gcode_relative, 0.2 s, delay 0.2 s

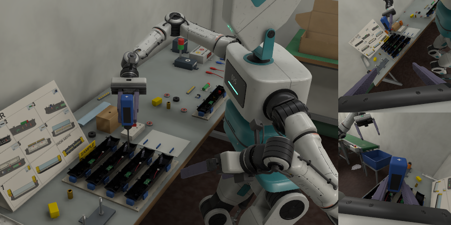R 513 -43 216, 15 88 -45, 98 -17 0, 42. L 350 381 288, 41 -62 -67, -91 -24 -34, 128. Base. Camera 641 1219 1009, -18 -84 -52, -98 20 3

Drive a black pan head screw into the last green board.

T1 G91 G1 X2.4 Y19.5 Z-22.0 A0.2 B-0.2 C0.2 S31.7
